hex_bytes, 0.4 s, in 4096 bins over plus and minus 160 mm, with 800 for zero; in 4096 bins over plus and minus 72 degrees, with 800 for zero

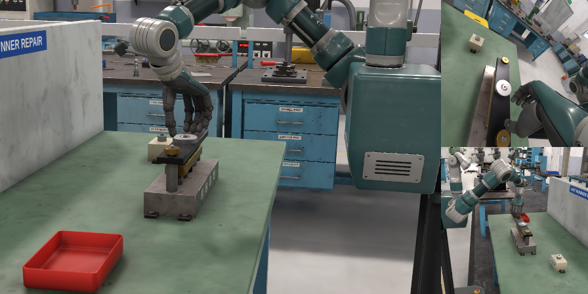R -76 277 1274, 1 100 0, 56 0 83, 39, tips 15 20 124, 21 73 125, 4 74 125, -12 74 122, -28 76 109. Base. Camera 450, 1 24 97, 100 -2 0

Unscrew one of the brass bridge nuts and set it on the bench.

7BF63883A80080984598B800800800800800800800800800800800800800800800800800800
